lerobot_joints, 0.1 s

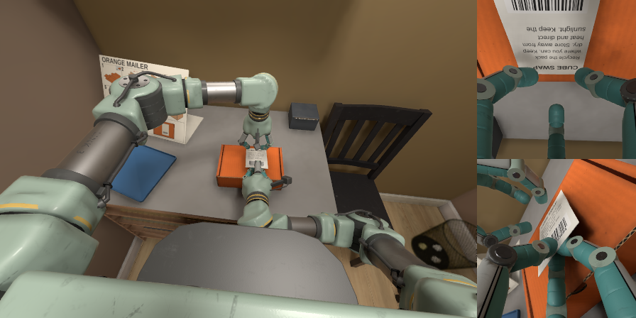R joints 38 18 -86 125 15 -129 -56, 465 -22 101, 94 1 -35, -35 0 -94, 0, tips 0 -7 145, 4 3 146, -5 3 146. L joints 86 8 -95 78 108 -97 42, 566 -13 114, 15 0 -99, -51 86 -8, 43, tips 0 29 147, 25 -15 146, -26 -15 146. Torso joints 406. Base. Head 5 52. Camera 101 7 613, 61 5 -79, 9 -100 0
{"right_j1.pos": 38.0, "right_j2.pos": 17.6, "right_j3.pos": -86.4, "right_j4.pos": 125.3, "right_j5.pos": 14.7, "right_j6.pos": -128.9, "right_j7.pos": -56.1, "right_grip.pos": 0, "right_thumb_x.pos": 0.0, "right_thumb_y.pos": -6.7, "right_thumb_z.pos": 144.6, "right_index_x.pos": 4.3, "right_index_y.pos": 3.0, "right_index_z.pos": 146.2, "right_middle_x.pos": -4.7, "right_middle_y.pos": 2.9, "right_middle_z.pos": 145.6, "left_j1.pos": 86.2, "left_j2.pos": 7.8, "left_j3.pos": -95.5, "left_j4.pos": 78.1, "left_j5.pos": 108.0, "left_j6.pos": -96.6, "left_j7.pos": 42.4, "left_grip.pos": 30, "left_thumb_x.pos": 0.0, "left_thumb_y.pos": 29.3, "left_thumb_z.pos": 146.5, "left_index_x.pos": 25.4, "left_index_y.pos": -14.6, "left_index_z.pos": 146.2, "left_middle_x.pos": -25.6, "left_middle_y.pos": -14.8, "left_middle_z.pos": 146.3, "t1.pos": 405.8, "forward.pos": 0.0, "left.pos": 0.0, "turn_left.pos": 0.0, "pan.pos": 5.0, "tilt.pos": 52.0}

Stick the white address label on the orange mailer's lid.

{"right_j1.pos": 38.0, "right_j2.pos": 17.5, "right_j3.pos": -86.5, "right_j4.pos": 125.0, "right_j5.pos": 16.6, "right_j6.pos": -129.7, "right_j7.pos": -55.0, "right_grip.pos": 33, "right_thumb_x.pos": 0.0, "right_thumb_y.pos": 22.5, "right_thumb_z.pos": 121.9, "right_index_x.pos": -32.7, "right_index_y.pos": -18.5, "right_index_z.pos": 106.4, "right_middle_x.pos": 29.8, "right_middle_y.pos": -17.7, "right_middle_z.pos": 107.0, "left_j1.pos": 84.7, "left_j2.pos": 6.6, "left_j3.pos": -95.7, "left_j4.pos": 76.6, "left_j5.pos": 106.2, "left_j6.pos": -95.5, "left_j7.pos": 41.8, "left_grip.pos": 30, "left_thumb_x.pos": 0.0, "left_thumb_y.pos": 29.4, "left_thumb_z.pos": 146.5, "left_index_x.pos": 25.6, "left_index_y.pos": -14.9, "left_index_z.pos": 146.3, "left_middle_x.pos": -25.8, "left_middle_y.pos": -15.1, "left_middle_z.pos": 146.4, "t1.pos": 405.9, "forward.pos": 0.0, "left.pos": 0.0, "turn_left.pos": 0.0, "pan.pos": 5.2, "tilt.pos": 52.0}
